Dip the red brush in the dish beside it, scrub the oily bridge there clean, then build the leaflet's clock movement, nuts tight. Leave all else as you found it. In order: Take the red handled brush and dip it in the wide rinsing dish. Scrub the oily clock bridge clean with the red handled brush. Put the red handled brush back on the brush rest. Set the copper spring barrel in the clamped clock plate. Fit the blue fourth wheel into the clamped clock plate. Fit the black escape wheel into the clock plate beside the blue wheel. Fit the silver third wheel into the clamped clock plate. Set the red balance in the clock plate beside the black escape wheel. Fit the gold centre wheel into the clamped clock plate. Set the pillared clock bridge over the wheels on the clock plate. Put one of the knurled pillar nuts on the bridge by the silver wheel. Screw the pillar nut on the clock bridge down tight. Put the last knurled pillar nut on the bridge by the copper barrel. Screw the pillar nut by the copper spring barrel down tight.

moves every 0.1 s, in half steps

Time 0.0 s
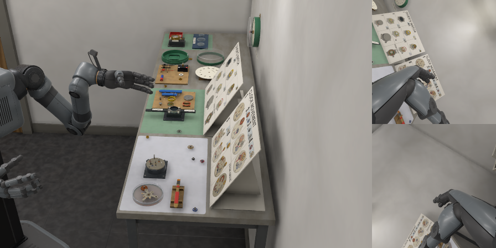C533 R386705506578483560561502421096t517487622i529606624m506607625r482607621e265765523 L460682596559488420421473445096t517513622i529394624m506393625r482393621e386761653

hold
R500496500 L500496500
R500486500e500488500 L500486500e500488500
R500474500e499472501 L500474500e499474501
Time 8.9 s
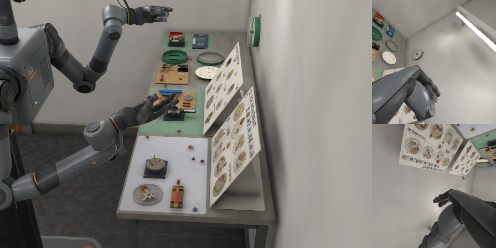C533 R487667538572432486548534581096t517487622i529606623m506607625r487540567e363726502 L487642668593488465463473411000t523456581i524453624m506456575r487460567e394721676

R535596501611478561500
R531606510611482564500e503496495
R522612518610486565500e505494490
R513610523606492564500e505496490
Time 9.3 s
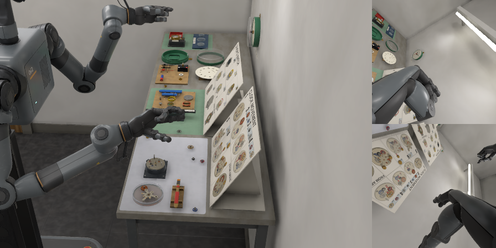C533 R494692539594497466532476591096t517487622i529606623m506607625r487540567e364726503 L487642668593488465463473411000t523456581i524453624m506456575r487460567e394721676

R503602524601500562500e505496490
R494590524594508560500e508492488
R489574518586514557500e509490484
R484558512576518552500e511490479
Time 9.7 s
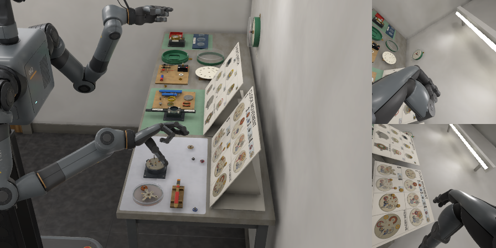C533 R493714544579558482556440557096t517487622i529606623m506607625r487540567e365725501 L487642668593488465463473411000t523456581i524453624m506456575r487460567e394721676

R478546506568522549500e511488479
R476538503558526547500e512488481
R476532503549526542500e512488484
R476526503542526538500e509488484
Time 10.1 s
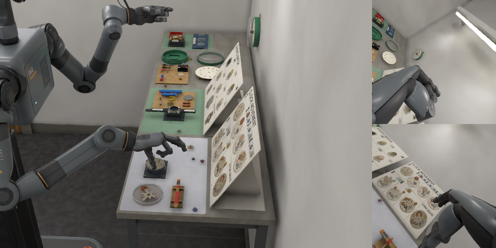C533 R487725546552585503584448517096t517487622i529606623m506607625r487540567e368722497 L487642668593488465463473411000t523456581i524453624m506456575r487460567e394721676

R477522502535524533500e509490486
R479518500528520526500e508492488
R482514500520516520500e506494489
R486510502513512515500e505494493
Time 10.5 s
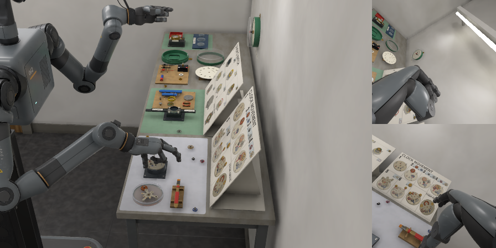C533 R482729547536592516593465493096t517487622i529606623m506607625r487540567e369721494 L487642668593488465463473411000t523456581i524453624m506456575r487460567e394721676

R491506502508506509500e504496496
R496502501504502504500e503498497
hold
hold
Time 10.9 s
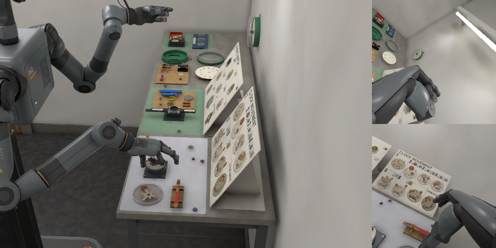C533 R481730547532593519595470489096t517487622i529606623m506607625r487540567e369720493 L487642668593488465463473411000t523456581i524453624m506456575r487460567e394721676

R504502499t500501500 L499500496
R516512499t500506502i499494501m500494500 L498502477504508504500
R528526499t500511502i499489501m500488500 L501506459505514509500
R537546496t500514502i499489501m500488500 L507512451508522515500
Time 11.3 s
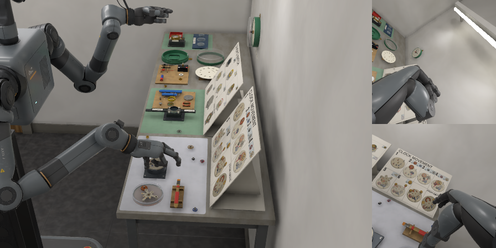C533 R484733547532593519595470489091t517493624i528599625m506601625r487540567e371720495 L487643664591492460459474413000t523456581i524453624m506456575r487460567e395721676

R540562497t500511500i499488500m500488500 L513518451512528516500e509486519
R536570498t500509499i499488500m500488500 L514524455513530518500e503486521
R528568499t500508499i499489500m500488500 L513528461515530516500e503486519
R520554501t500512500i499489500m500488500 L515532463516530515500e502488517
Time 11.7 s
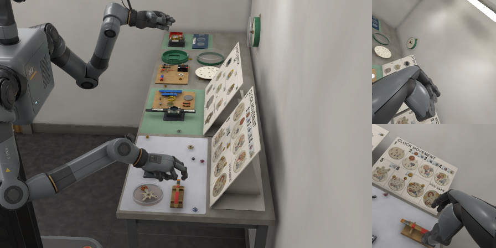C533 R492747546531593519595470489062t517506623i527584625m506586625r487540567e374722499 L489648653581507441444475421000t523456581i524453624m506456575r487460567e397718680

R513538499499502499500t500512500i499488500m500488500 L518534463518530517500
R504520499t500511500i499488500m500488500 L518534463518530514500
Rt500509500i499494500m500495500 L516536464519530512500
R500500500t500507500i500496500m500495500 L515538465519530512500
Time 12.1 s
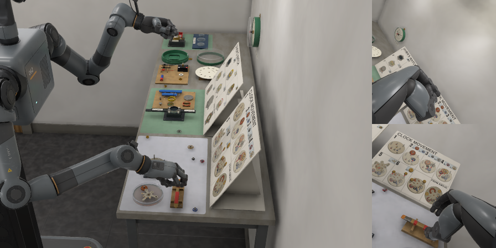C533 R493753546532593518595470489036t517519624i526571625m506572625r487540567e374724501 L493657644564524427430478432000t523456581i524453624m506456575r487460567e398715683

Rt500506499i500494499m500495499r500500499 L515538465518528511500
Rt500499500i500498500m500498500 L513540464519528510500
Rt500502500i500498500m500498500 L513542464521530508500
Rt501514497i500494498m500494498r500501498 L510542464521530505500
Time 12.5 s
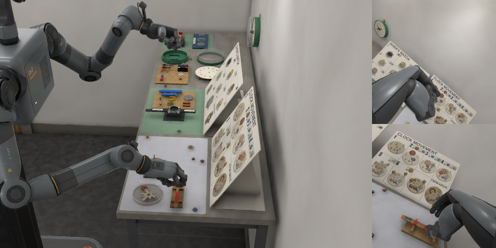C533 R494753546532593518595469489029t517523623i525568625m506569624r487540566e374724501 L495666636544539419418481446000t523456581i524453624m506456575r487460567e400712686

Rt500501500i500501500m500501500r500500501 L508542464521530505500
Rm500502500r500500501 L506542465522528504500
L506542465521528503500
L503542465523530501500
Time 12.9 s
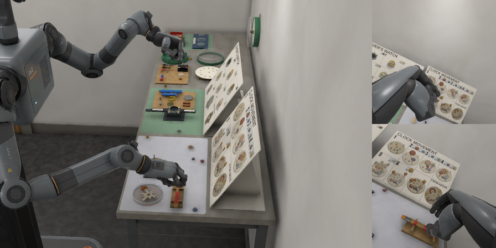C533 R493752546532593518595469489027t517525623i525568625m506569624r487540567e374724501 L496676628525553419408486462000t523456581i524453624m506456575r487460567e402709688

Rt500499500 L501546465521530500500
L499546463521528500500
L499544463523528498500
L495544464521530497500
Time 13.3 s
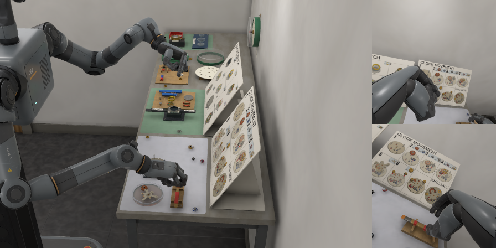C533 R493752546532593518595469489028t517524623i526569625m506569624r487540567e374724501 L496687620508567426402491482000t523456581i524453624m506456575r487460567e404707689

L491546463520530495500
L491546463520528493500
L489546464519528491500
L486548464519530491500
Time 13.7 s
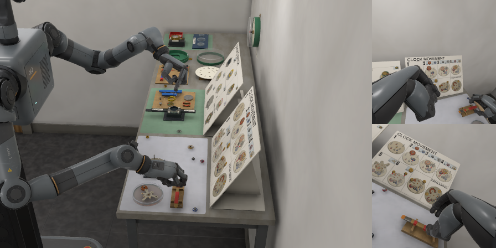C533 R493752546532593518595469489028t517524623i525569625m506569624r487540567e374724501 L494697612496577437400497503000t523456581i524453624m506456575r487460567e406706688

L485548462520530490500
L482546462519528488500
L481548464518528487500
L478548463516530488500
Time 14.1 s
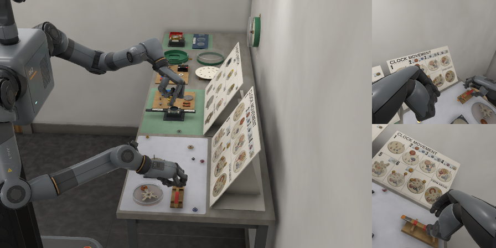C533 R494753546532593518595469489028t517524623i525569625m506569624r487540567e374724501 L490708604490586451403504525000t523456581i524453624m506456575r487460567e407705687

L475548463515530487500
L474550465515530484500
L472550463515528484500
L471550464512528484500
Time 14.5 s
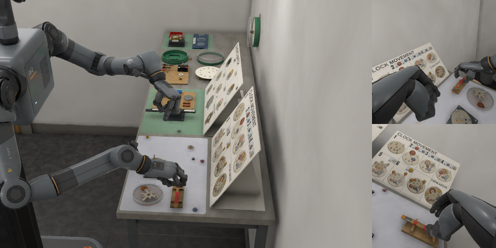C533 R494752546532593518595469489028t517524623i525569625m506569624r487540567e374724501 L484719597491593464412509547000t523456581i524453624m506456575r487460567e407707686

L469550466511530482500
L468550467511530482500
L468548467510528481500
L468548467508528479500
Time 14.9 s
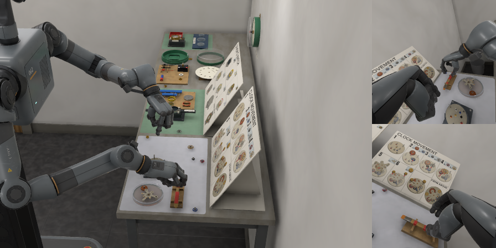C533 R494752546532593518595469489028t517524623i525569625m506569624r487540567e374724501 L478730589497596473427516566000t523456581i524453624m506456575r487460567e406709685

L468550470507530481500
L467550473507530481500
L470550476505528479500
L476546482502524482500
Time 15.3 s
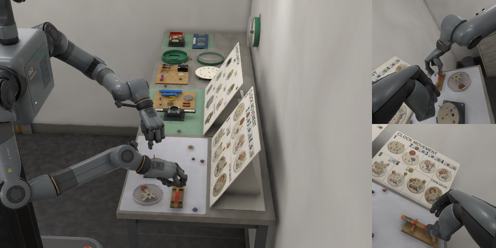C533 R494752546532593518595469489028t517524623i525569625m506569624r487540567e374724501 L471741583507597478446522581000t523456581i524453624m506456575r487460567e403711685

L481540488502518487500
L489524494502510493500
hold
hold
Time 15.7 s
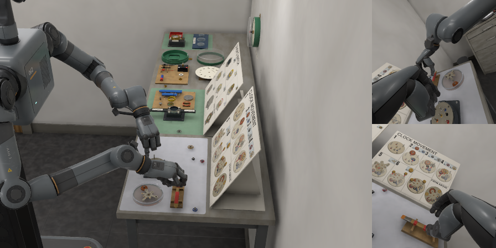C533 R493752546532593518595469489028t517524623i525569625m506569624r487540567e374724501 L469747581511597479455524586000t523456581i524453624m506456575r487460567e402711685

L501500501
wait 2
R504516496
R509532492
R509538492501498501500
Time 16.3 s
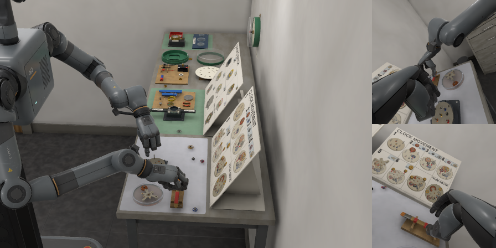C533 R495757545532593518595470489028t517524623i526569625m506569624r487540567e374724502 L469747582511597479455524586000t523456581i524453624m506456575r487460567e402711685

R507536493
R503534495
R499528499
R499516501
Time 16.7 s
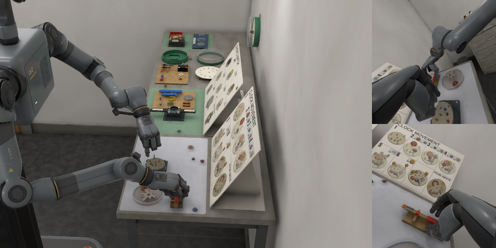C533 R495764545531593519595470489028t517524623i526569625m506569624r487540567e374725503 L469747582511597479455524586000t523456581i524453624m506456575r487460567e402711685

hold
R500502500
hold
Rt500501501i500497500m500498501
Rt500504501i500495500m500496501
Rt500504500i500495500m500495500
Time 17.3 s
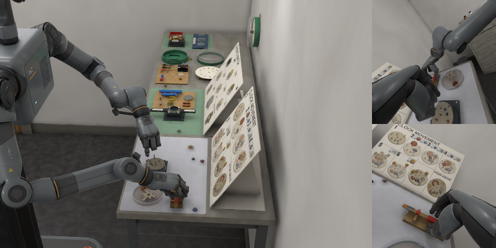C533 R495764545531593519595470489023t517527624i525565625m506567625r487540567e374725503 L469747582511597479455524586000t523456581i524453624m506456575r487460567e402711685

Rt500505500i500495500m500494500
Rt500505500i500495500m500494500
Ri499495500m500495500
Rt500504500i499494500m500494500
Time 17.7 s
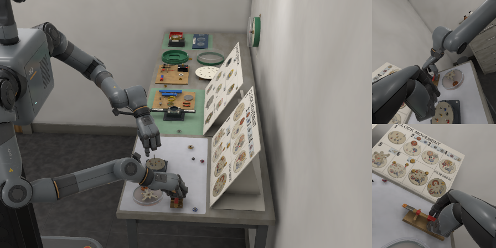C533 R495764545531593519595470489013t517531624i525560625m506560625r487540567e374725503 L469747582511597479455524586000t523456581i524453624m506456575r487460567e402711685

Rt500501499i500499499m500499499
Rt501511497i500495498m500495498r500500499
Rt502521492i499491496m500492495r500500497
Rt503526489i499488495m500489494
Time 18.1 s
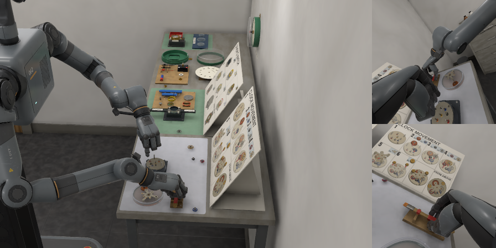C533 R495764545531593519595470489009t517534623i525559624m506559624r487540565e374725504 L469747582511597479455524586000t523456581i524453624m506456575r487460567e402711685

Rt502525490r500500497
Ri499487495m500489495r500500497
Rr500500497
Rr500500497
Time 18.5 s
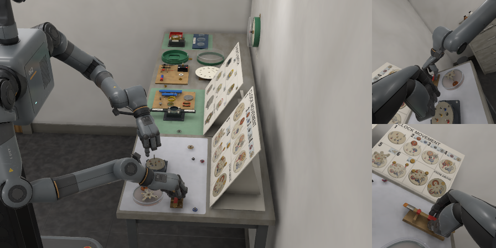C533 R495764545531593519595470489008t517534623i525559624m506559624r487540561e374725504 L469747582511597479455524586000t523456581i524453624m506456575r487460567e402711685

R500498500
R499486499497500500500t504524491r500500497
R493474498494498500500
R476466494484492501500e494480463
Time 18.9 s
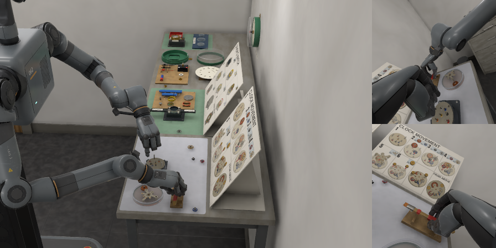C533 R494760544531594516595470491008t517534623i525559624m506558624r487540558e374725502 L469747582511597479455524586000t523456581i524453624m506456575r487460567e402711685

R457464488474486501500r500501499e486472448
R444464483467482500500
R436468482467482500500
R434472481466482498500r500501499
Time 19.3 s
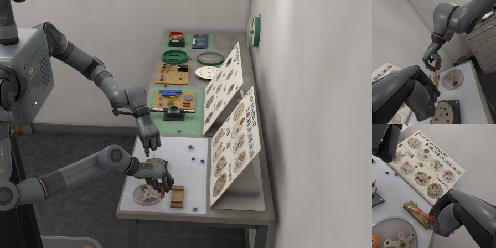C533 R482753540531595497595469511008t517534623i525559624m506558624r487541557e369719491 L469747581511597479455524586000t523456581i524453624m506456575r487460567e402711685

R434476481466482498500
R436478482466482495500
R436482482468482494500
R443490484469482493500
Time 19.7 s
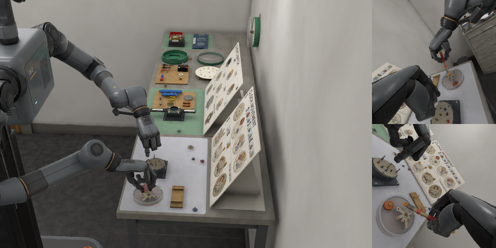C533 R468748535537590479590471531008t517534623i525559624m506558624r487542557e359711483 L469747582511597479455524586000t523456581i524453624m506456575r487460567e402711685

R454496488472484493500
R475498493483492496500e484480485
R493500498
hold
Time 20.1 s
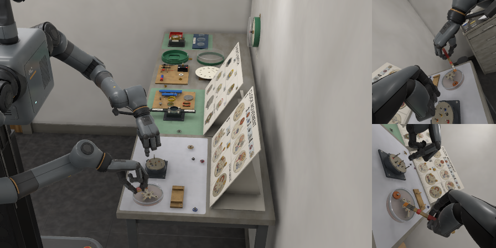C533 R463748534541587471588472539008t517534623i525559624m506558624r487542557e354707480 L469747582511597479455524586000t523456581i524453624m506456575r487460567e402711685

hold
hold
hold
R500516500500496503500
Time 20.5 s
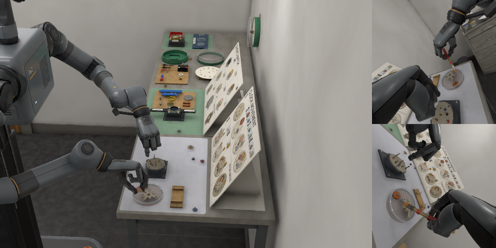C533 R463748534540587472588472539008t517534623i525559624m506558624r487542557e354707480 L469747582511597479455524586000t523456581i524453624m506456575r487460567e402711685

R501532501498492504500
R501534501498492504500
R499528501
R499524501
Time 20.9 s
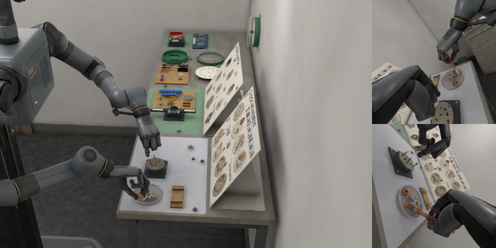C533 R463755534539588473587475543008t517534623i525559624m506558624r487542557e355708480 L469747582511597479455524586000t523456581i524453624m506456575r487460567e402711685

R500518500
R503510500
hold
R497500500
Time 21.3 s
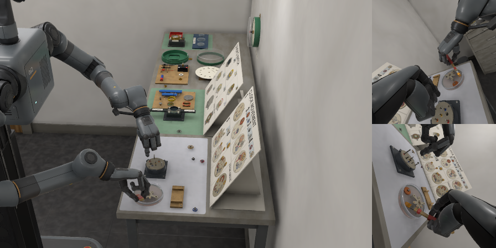C533 R464757534539588473587475543008t517534623i525559624m506558624r487542557e354709481 L469747582511597479455524586000t523456581i524453624m506456575r487460567e402711685

R493498498 L500500494
R496486498 L500504476500502500500
R501472499 L500512452
R513470494504500502500 L501522426
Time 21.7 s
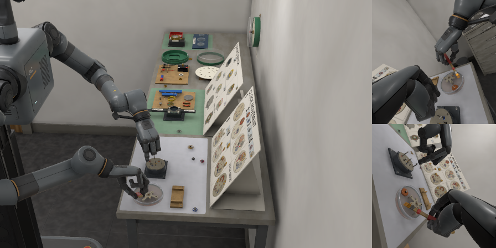C533 R463753534539588473587475543008t517534623i525559624m506558624r487542557e354708480 L469749574511597479456524586000t523456581i524453624m506456575r487460567e404713681

R526480487511500503500 L502532412
R541496480521500505500 L503540411499502499500
R548512473526500509500 L502544418
R545516476525500507500 L500540441
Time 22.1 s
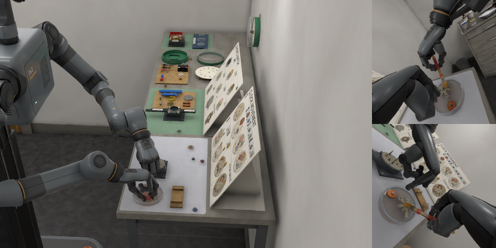C533 R472754529535593487588473539008t517534623i525559624m506558624r487542557e359704477 L470758556510597478457524587000t523456581i524453624m506456575r487460567e408718665

R536512481520500504500 L499534463
R520506490511500503500 L499520484
hold
hold
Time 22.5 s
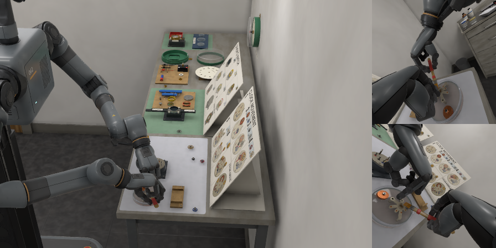C533 R476755528533594494589472537008t517534623i525559624m506558624r487542557e363703476 L470761553511597478457524587000t523456581i524453624m506456575r487460567e408720660

hold
L500500500
hold
hold
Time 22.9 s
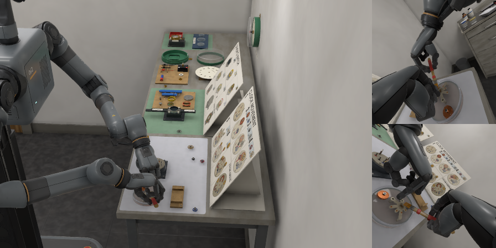C533 R476755528533594494589472537008t517534623i525559624m506558624r487542557e363703476 L470761553511597478457524587000t523456581i524453624m506456575r487460567e408720660

hold
R500502500 L500504500
R500506500 L500510500
R500508500t502524490m500490496r500501500 L499514499
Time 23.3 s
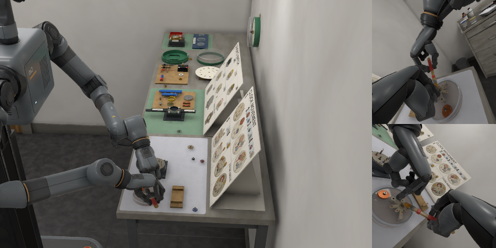C533 R476756528533594494589472537008t517534623i525559624m506558624r487542557e363703476 L470763553511597478457524587000t523456581i524453624m506456575r487460567e407720660

R499508499500498500500 L499512499500502500500
R499508499 L500512500
R500508500 L500510500
R500508500501500501500 L500508500
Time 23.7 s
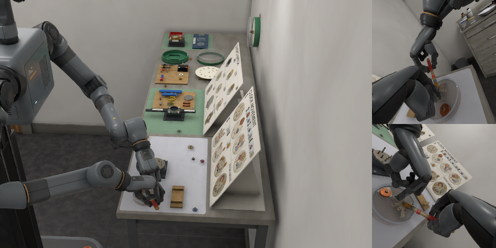C533 R476757528533594494588472538008t517534623i525559624m506559624r486543557e363704477 L470764552511597478457525587000t523456581i523453624m506456575r487460567e407720659

R499506501
R498504507
R497502511
R502500496
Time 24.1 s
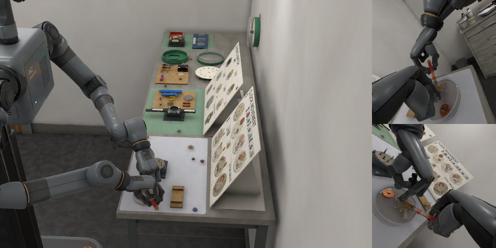C533 R475758529532595495588472538008t517534623i525559624m506559625r486543557e363705477 L470764552511597477457525587000t523456581i523453624m506456575r487460567e407720659

R507500481
R502500493
R492502512
R497502503
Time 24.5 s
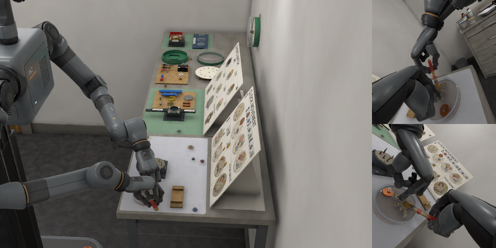C533 R475758528532595495588472537008t517534623i525559624m506559625r486543557e362704477 L470764552511597478457525587000t523456581i523453624m506456575r487460567e407720659

R508500485
R504500496e506494495
R496502514
R503500506
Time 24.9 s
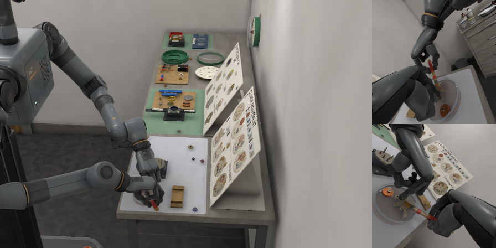C533 R475758528532595495588472537008t517534623i525559624m506559625r486543557e363704476 L470764552511597478457525587000t523456581i523453624m506456575r487460567e407720659

R511498488
R506500497
R496502514
R501500504
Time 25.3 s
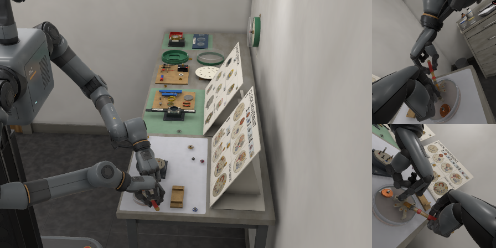C533 R476758529532595495588472537008t517534623i525559624m506559625r486543557e363704477 L470764552511597478457525587000t523456581i523453624m506456575r487460567e407720659

R509500486 Li500499500
R502500496
R492502512t504524491m500489495 Li500501500
R497500503 Li500497501
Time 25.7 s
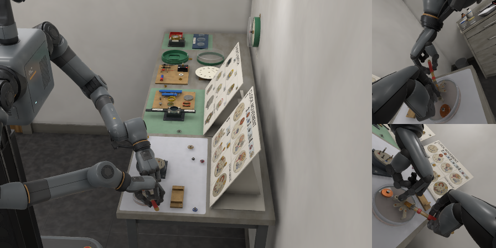C533 R475758529532595495588472537008t517534623i525559624m506559624r486543557e363704477 L470764552511597477457525587000t523456581i523453623m506456575r487460567e407720659

R505500485 Li500497501
R500500494 Li500499500
R492502512
R497502503 Li500497501
